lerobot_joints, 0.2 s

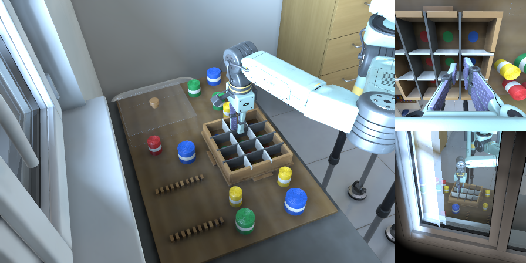R joints -47 102 86 124 78 86 -75, 604 -110 70, 0 0 -100, -5 -100 0, 14. Torso joints 618. Base. Camera 950 540 781, -22 -68 -70, -93 37 -7
{"j1.pos": -47.1, "j2.pos": 101.6, "j3.pos": 86.4, "j4.pos": 124.5, "j5.pos": 78.5, "j6.pos": 86.3, "j7.pos": -74.8, "grip.pos": 12, "t1.pos": 618.2, "forward.pos": 0.0, "left.pos": 0.0, "turn_left.pos": 0.0}

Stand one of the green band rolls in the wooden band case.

{"j1.pos": -45.1, "j2.pos": 103.8, "j3.pos": 82.9, "j4.pos": 122.2, "j5.pos": 74.6, "j6.pos": 88.5, "j7.pos": -73.6, "grip.pos": 45, "t1.pos": 618.2, "forward.pos": -0.2, "left.pos": 0.1, "turn_left.pos": 0.0}
